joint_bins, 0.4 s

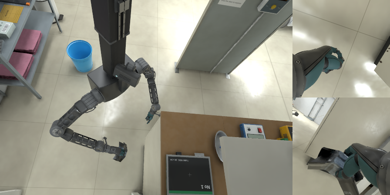R joints -22 61 -22 111 13 3 29, 418 -263 273, 41 27 -87, 72 50 49, 36, tips 15 21 125, 21 72 126, 4 71 125, -12 69 121. L joints -7 33 -32 92 54 -55 114, 348 137 125, 12 -90 -41, 7 -40 91, 0, tips 33 -78 94, 29 -110 121, 6 -40 64, -10 -37 59. Torso joints 20. Base. Camera 552 -416 1910, -21 38 -90, 68 72 15

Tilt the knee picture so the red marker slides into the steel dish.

108 88 174 156 119 69 125 54 128 128 128 128 128 128 128 128 128 129 129 128 128 128 128 128 128 128 128 0 128 128 128 128 128 128 128 128 128 128 128 128 128 128 128 128
